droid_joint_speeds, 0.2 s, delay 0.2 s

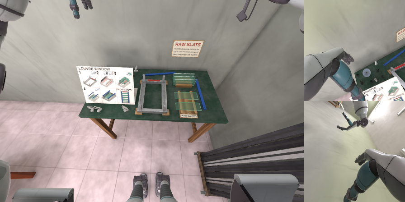R joints 105 70 -77 122 8 -17 11, 711 -207 737, 100 0 7, -2 95 31, 119, tips 21 -14 152, 30 130 154, 6 130 154. L joints 88 47 -40 96 59 -102 31, 742 323 591, 0 0 -100, -100 0 0, 119, tips 22 14 152, 30 -130 154, 6 -130 154. Torso joints 555. Base. Head 0 54. Camera 119 0 725, 58 0 -81, 0 -100 0

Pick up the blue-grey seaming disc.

[0.14, -0.03, -0.08, 0.00, 0.73, -0.47, 1.08, 0.00, 0.000, 0.000, 0.000, 0.000, 0.000, 0.000, 0.000, 0.000, 0.000, -0.03, 0.00, -0.01, -0.01, 0.00, 0.02, 0.00, 0.00, 0.000, 0.000, 0.000, 0.000, 0.000, 0.000, 0.000, 0.000, 0.000, 0.007, 0.000, 0.000, 0.00, 0.00, 0.00]
